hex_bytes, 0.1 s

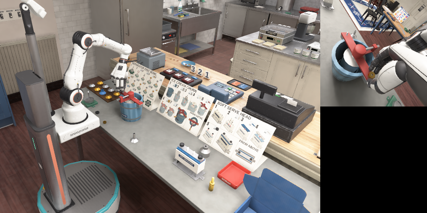R -251 935 1740, 0 100 1, -25 1 -97, 26, tips 21 43 176, 33 91 177, 8 90 177, -15 60 80, -31 59 73. Base. Camera 1133, 2 53 85, 100 -4 0

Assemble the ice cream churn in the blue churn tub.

7FB8037FF8017FC525CA480080080080080080080D80B8008077EF80E8057E6818800800800
